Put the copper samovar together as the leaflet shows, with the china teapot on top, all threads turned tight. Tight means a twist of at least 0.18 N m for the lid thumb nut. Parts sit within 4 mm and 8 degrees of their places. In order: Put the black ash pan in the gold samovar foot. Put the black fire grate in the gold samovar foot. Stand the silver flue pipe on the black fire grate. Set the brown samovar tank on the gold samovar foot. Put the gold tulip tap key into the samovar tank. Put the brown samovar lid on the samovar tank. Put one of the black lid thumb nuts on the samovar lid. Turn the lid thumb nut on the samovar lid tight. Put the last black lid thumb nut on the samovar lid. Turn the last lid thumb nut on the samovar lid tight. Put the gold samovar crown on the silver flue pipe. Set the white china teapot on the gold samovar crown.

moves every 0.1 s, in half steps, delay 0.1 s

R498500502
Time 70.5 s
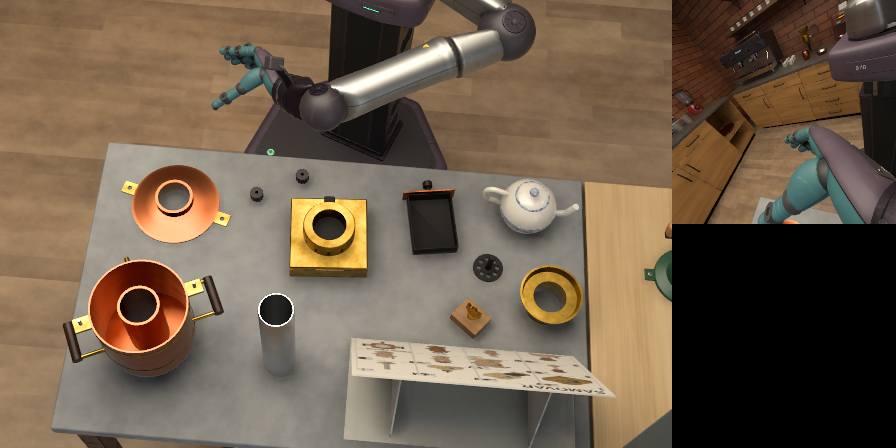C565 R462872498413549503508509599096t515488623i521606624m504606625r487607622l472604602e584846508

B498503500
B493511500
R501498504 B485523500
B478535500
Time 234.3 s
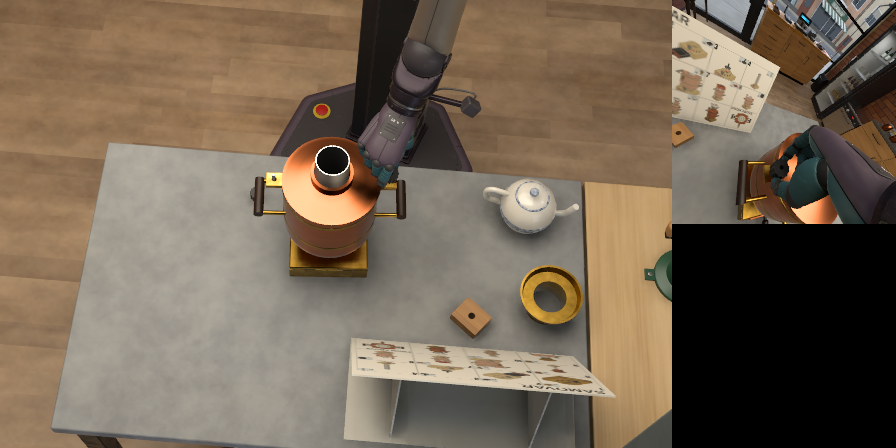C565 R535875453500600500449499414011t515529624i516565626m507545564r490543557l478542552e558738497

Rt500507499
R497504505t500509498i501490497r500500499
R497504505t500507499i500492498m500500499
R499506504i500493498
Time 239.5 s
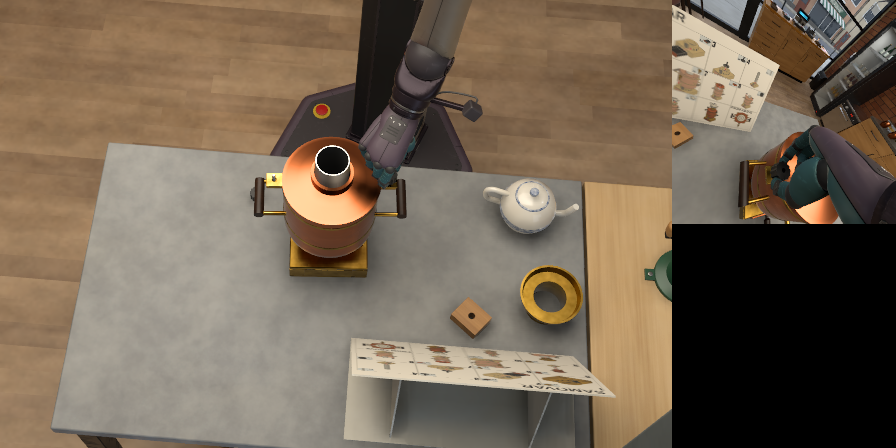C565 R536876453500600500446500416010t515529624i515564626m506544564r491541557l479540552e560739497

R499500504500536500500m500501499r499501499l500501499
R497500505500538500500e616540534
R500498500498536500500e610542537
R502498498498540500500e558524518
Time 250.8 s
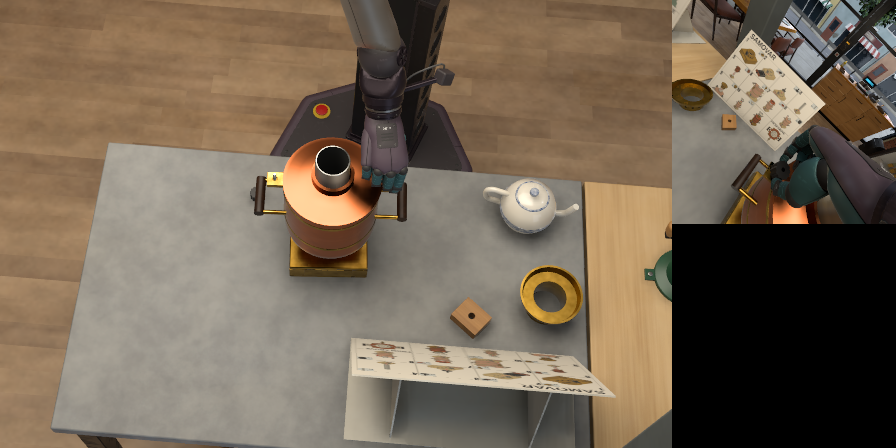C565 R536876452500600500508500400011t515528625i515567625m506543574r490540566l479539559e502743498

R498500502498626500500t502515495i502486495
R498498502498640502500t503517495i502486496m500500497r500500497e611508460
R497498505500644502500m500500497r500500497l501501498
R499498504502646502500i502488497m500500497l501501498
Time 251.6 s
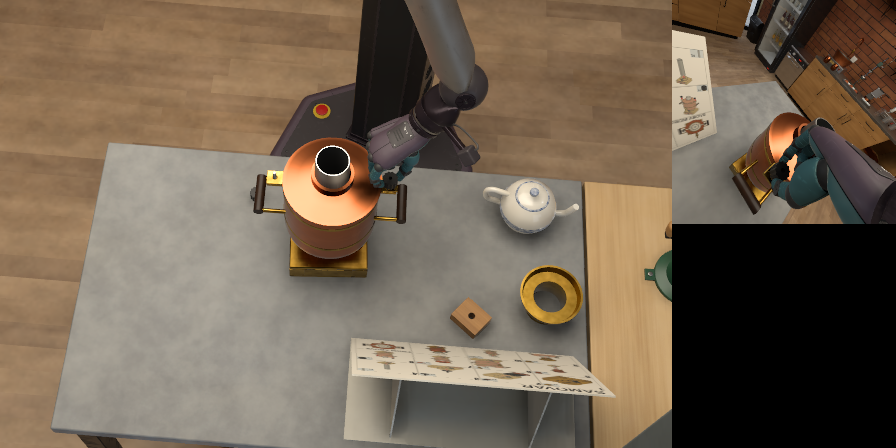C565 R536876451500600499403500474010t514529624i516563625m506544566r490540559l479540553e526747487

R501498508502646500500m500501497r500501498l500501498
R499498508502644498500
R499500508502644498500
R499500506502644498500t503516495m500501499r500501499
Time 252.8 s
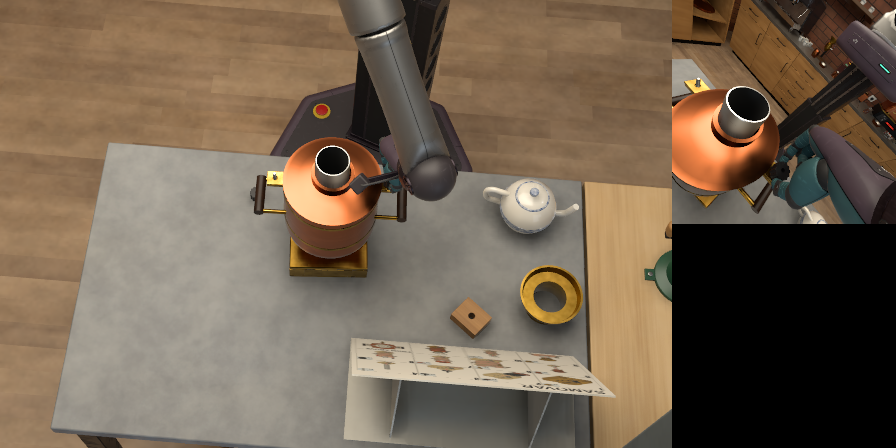C565 R536876452499600500477500597011t514529624i516563625m506545563r490542556l478541551e514764481

R498498502500498498500t503513497i501491497
R498498502500494498500t501504499i500497499
R498498502500484500500t500499500i500501500
R498498502500466500500t500497500i500503500
R498498502500432500500t500497500i500503500
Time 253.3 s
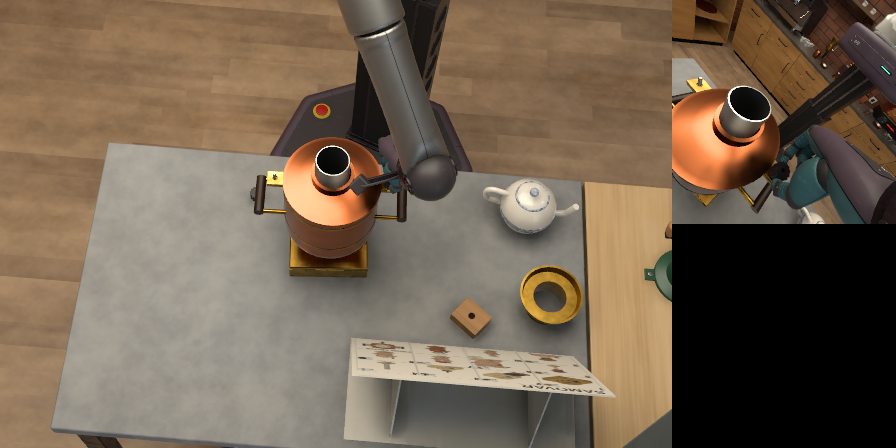C565 R536876452500600500475500597012t514528624i516565625m506545563r490542556l478541551e514764481

R498500502500400500500
R501498504500376500500t500498500m500499502r500499502l500499501
R502498502498362500500i500501500m500499505r500500503l500500503
R500498502498358500500i500501500m500499506r500500504l500499503
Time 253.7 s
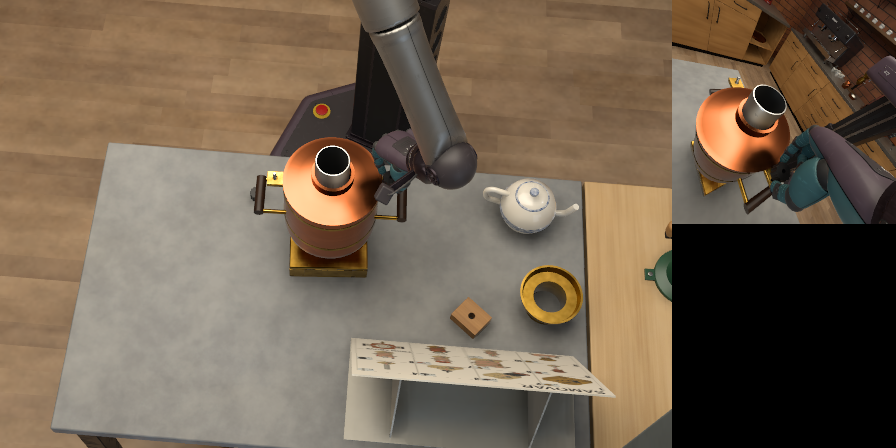C565 R536876452500600500437500578017t514525624i516568625m506545563r490542557l478541551e519761481

R500498502498356500500i500502500m500499507r500499503e536444522
R500498502500356502500t501500500m500500502r500500502l501498503
R503496504500356502500m500500502r500500502l501498503
R503496504500356500500m500500502r500500502l501499503
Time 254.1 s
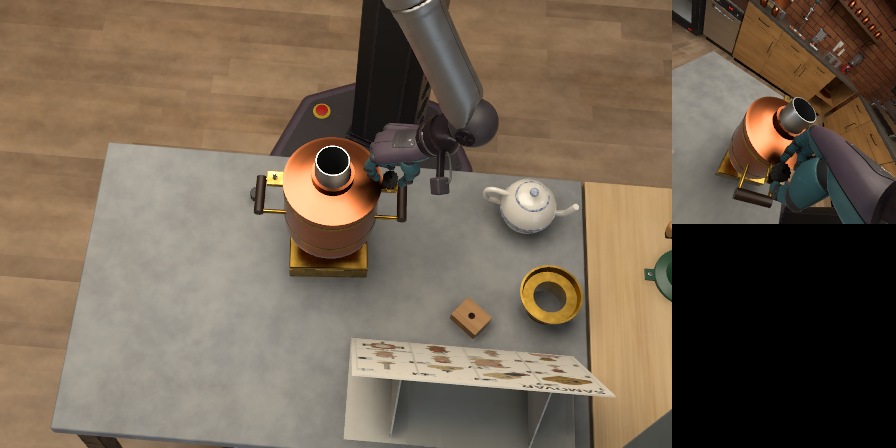C565 R535876452500600500401500514017t514524624i516570625m506544570r490541561l478540555e524753483

R501498506500356500500m500499504r500500502
R501498506500356500500r500500502l500500502
R501498508500356500500m500500502r500500502e453464535
R501498508500356500500e427476537
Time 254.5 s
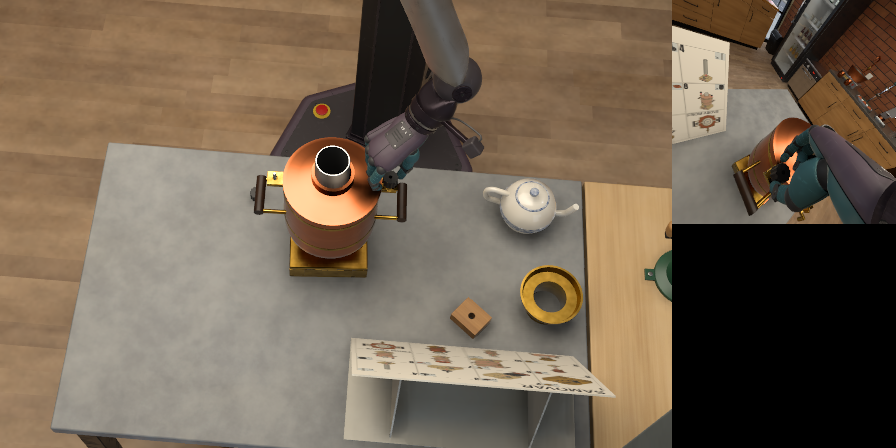C565 R536876451500600500418500442017t515524624i516570625m506543573r490541563l479539558e524745488

R502500510500358498500r500499501l500500501e397488540
R502498510500364498500r500499501e380500544
R500498510500376498500e374510547
R497498509500410500500r500500501e401512538
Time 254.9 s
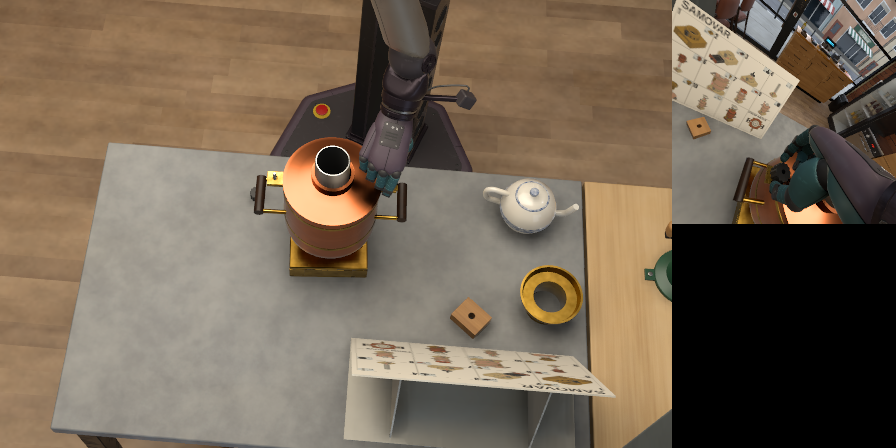C565 R536876451500600500479500402018t515524624i516570625m506543574r490540565l479539559e512742494

Re435512526
hold
hold
hold
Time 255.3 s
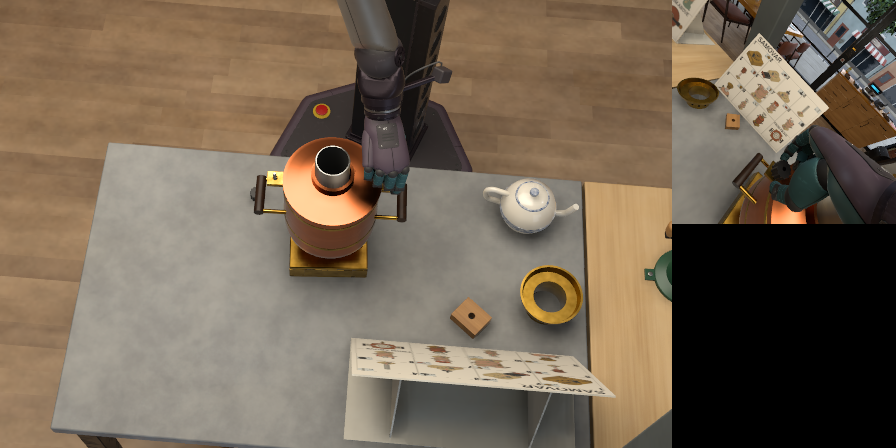C565 R536876452499600501518501402018t515524624i516570625m506543574r490540566l479539559e500743498

hold
Rt500504500i500497500
R498498500
R498498500500502498500t500504500
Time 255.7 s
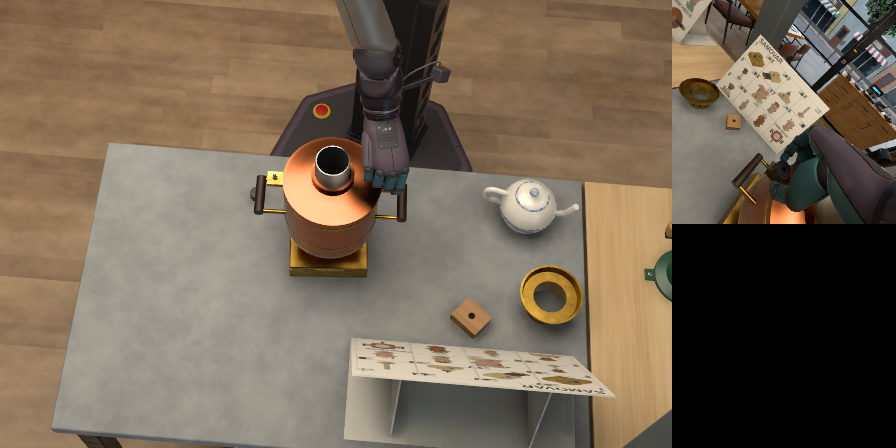C565 R536876452499600500519500402017t515525624i516569625m506543574r490540566l479539559e499744499

R498498500500506498500t500504500i500497500
R498498500500518498500i500497500
R500498500500538500500t500499500i500496500
R500500500500570500500t500503499i500498499
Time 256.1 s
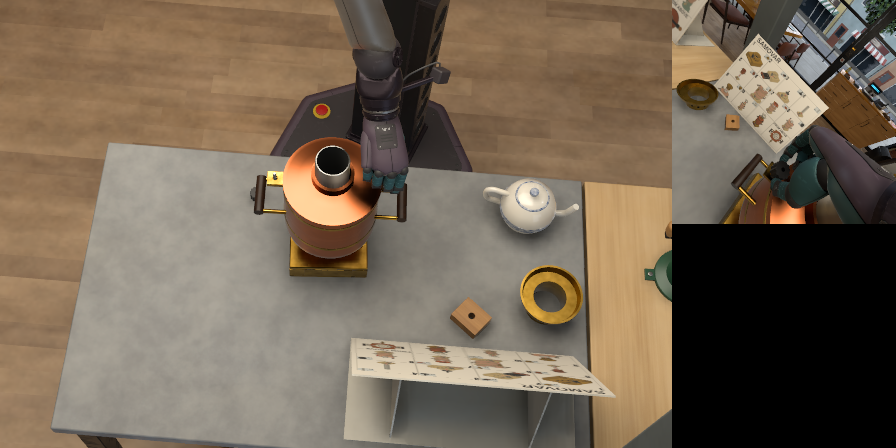C565 R536876452500600500516500401012t515528624i516567625m506543574r490540566l479539559e499744499

R500500502500602502500t501510497i501493498m500500498r500500498l500501498
R500500502500626502500t502517495i501488496m500500497r500500497l501500497e626496455
R499498504500638502500t503517495m500500497l501501497
R499498504500644502500t504516496i501488497m500500497r500500497l501501497
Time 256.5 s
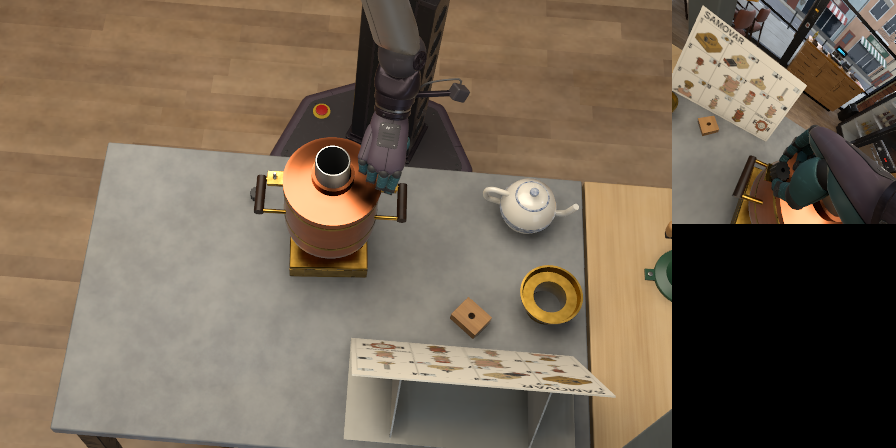C565 R536876451501600500473501404010t514528624i516564625m507543572r490541564l479539558e513742494

R497498507500644502500m500500497r500500497e569528465
R499498506500646502500i502489497m500500497l500500498
R499498508502646502500m500500497r500500497l500500498
R501500508502646502500t504517495m500500497l500500498
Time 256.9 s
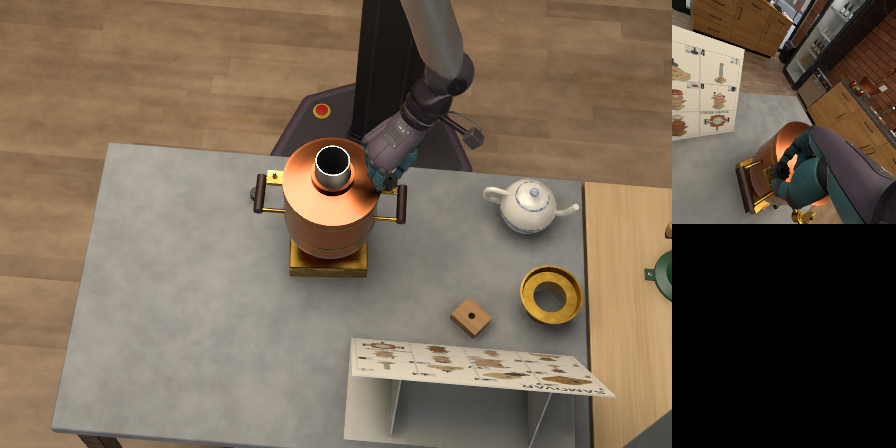C565 R536876451501600499415500448010t514528624i516564625m507543569r491540561l479540555e525745488

R501500508504646499500
R501500506502644500500m500500497r499501498l500501498
R499498506502646498500
R499498506502646500500
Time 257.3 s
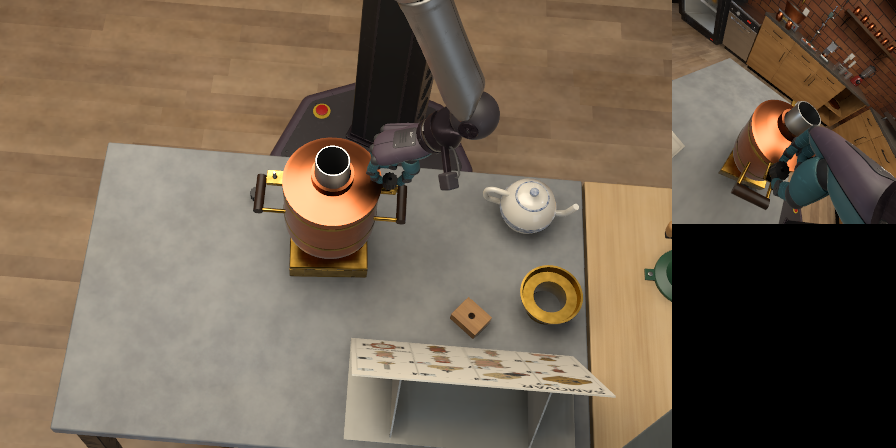C565 R536876451500600499402500521010t515529624i516564625m507543565r490541558l479540553e526753483

R499498506502644498500t503516496m500501499r500501498l500501499
R499500504502636500500
R499500504502622498500e432548496
R498498502502588500500
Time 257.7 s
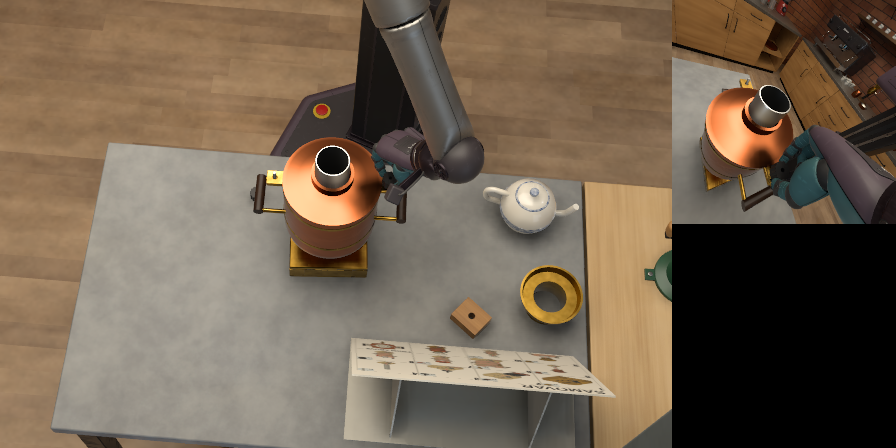C565 R536876452500600499442500582010t515529624i516564625m507544563r490542556l478542551e520760481

hold
Rt505516495m500501499r500501500
hold
hold
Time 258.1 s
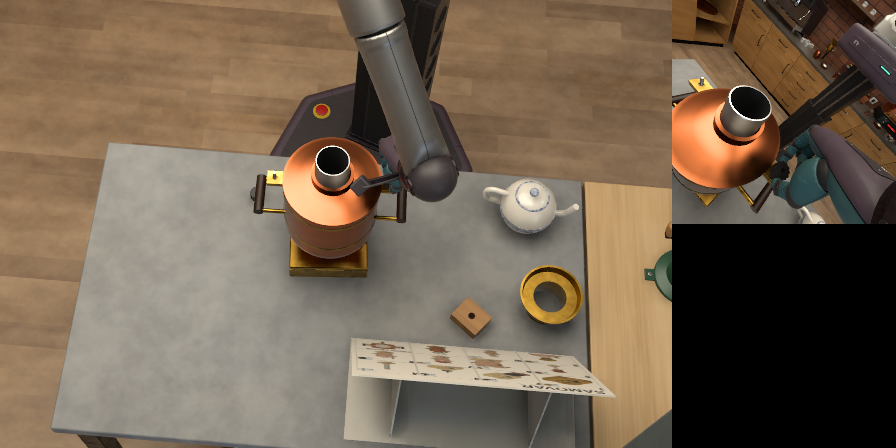C565 R536876452499600500476500597010t514529624i516564625m507545563r490542556l478542551e514764480

hold
R497498505500498500500t503512497i501492498
R497498505500494500500t501504499i500497499
R496498503500482500500t500499500i500501500
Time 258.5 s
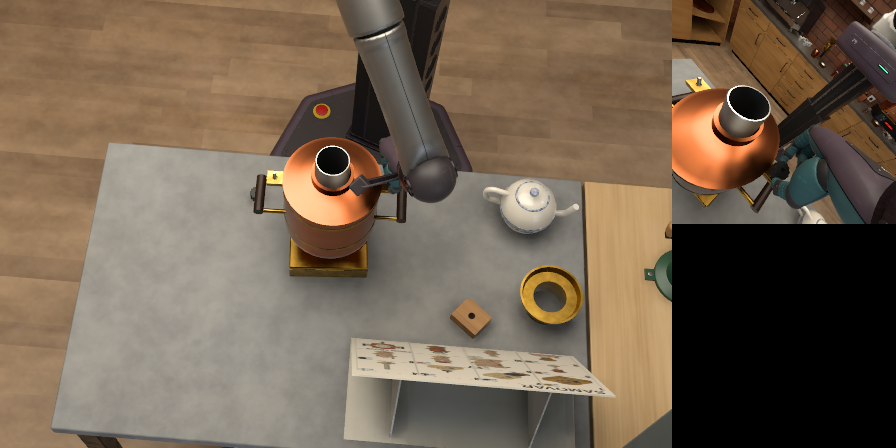C565 R536876452500600501477499597011t515529624i516564625m507545562r490543556l478542551e513765480

R496500503498466500500t500497500i500503500
R496500503498434498500t500497500i500503500
R498500502498400498500
R500498502500374500500i501500500
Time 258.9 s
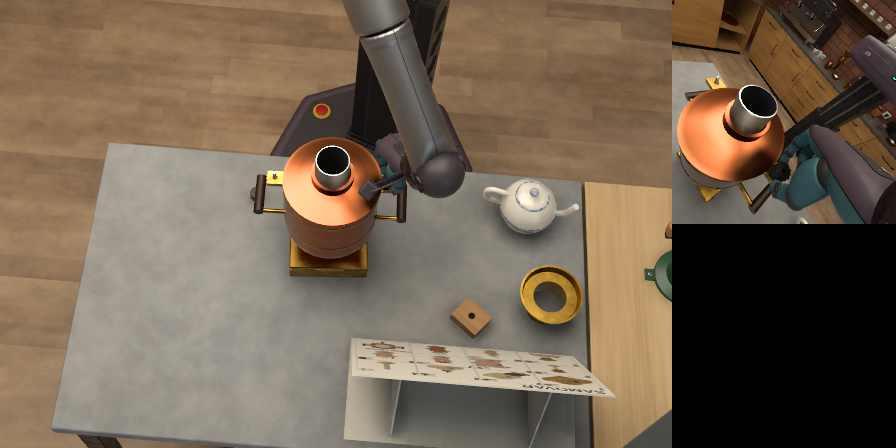C565 R536877452500600500458500591016t515525624i516567625m507545562r490543556l478542551e515764480

R500498502500362502500t500499500i500501500m500499503r500499502l500499501
R500496502500358502500m500498507r500499504l501497503
R500498502500356500500m500498508l500499504
R500496502500356500500i499501500m500499507r500499506l500499503
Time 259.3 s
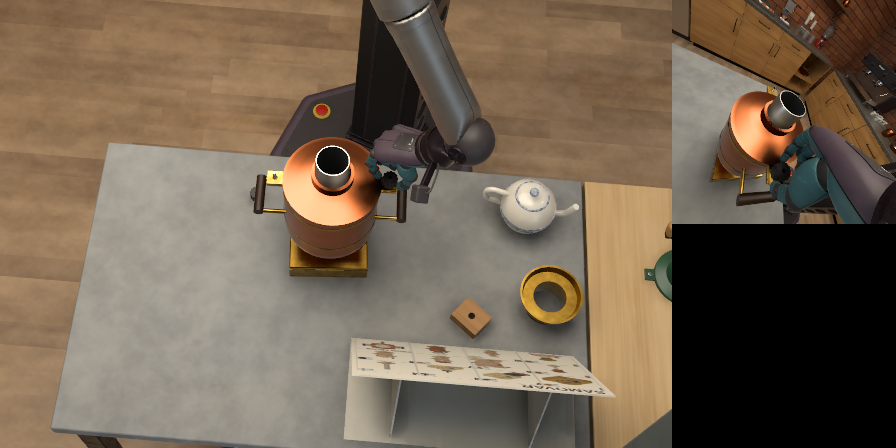C565 R536877452500600500409500541017t515524624i516568625m507544567r490542559l479540553e521758482

R501498504500356500500m500500505l500501504
R503498504498356500500r500499505l501499504
R503498506500356500500r500500502l501499504
R503498506500356500500m499501501r500500502
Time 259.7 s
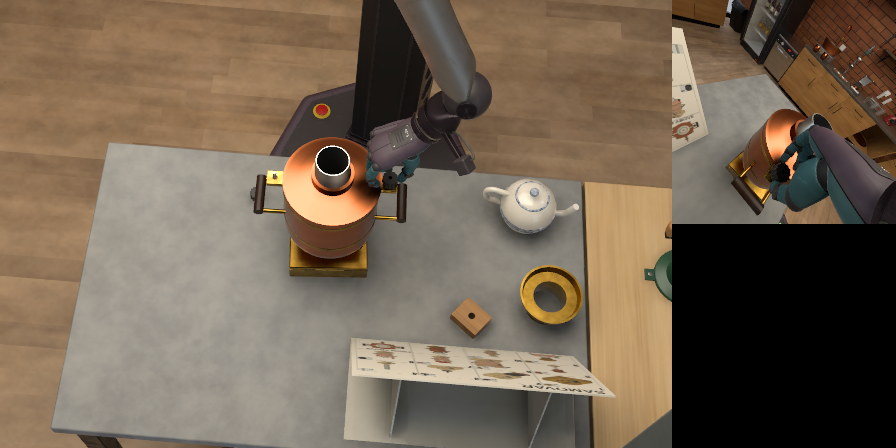C565 R535876451500600500409500459017t515524624i515569625m507543573r490540565l479539558e522748487

R501498508500356500500e454464537
R501498508500356500500e427474537
R501498508500356500500e402486542
R499498508500362498500
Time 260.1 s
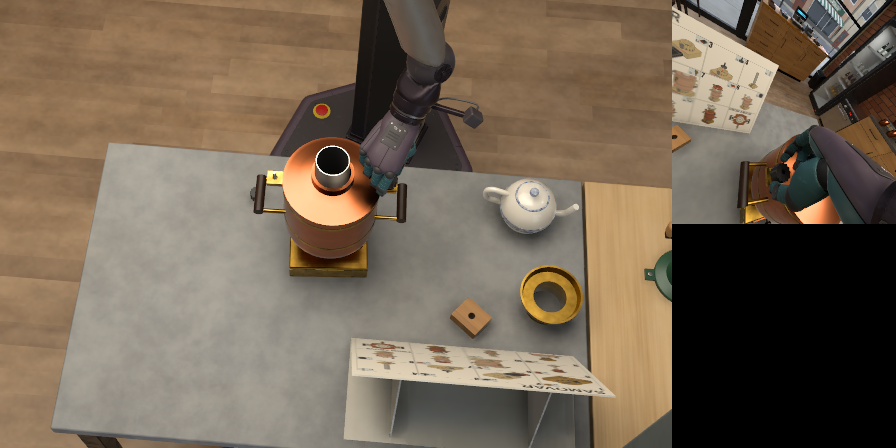C565 R536876451499600500454500411018t515524624i515570625m506544574r490541566l479539559e518744491

R497498509500376498500
R495498509500412498500
R495498507498448498500
hold
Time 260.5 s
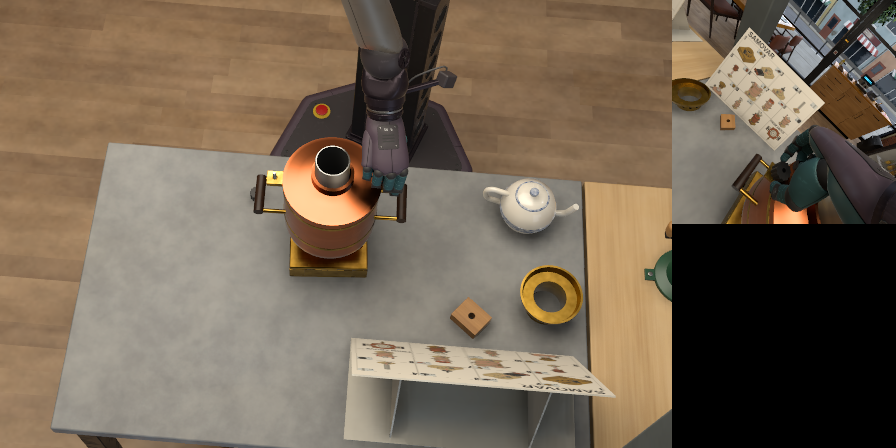C565 R536876452499600501513501401018t515524624i515570625m506544574r490541566l479539559e502743497

hold
hold
R498500502500500500500
hold
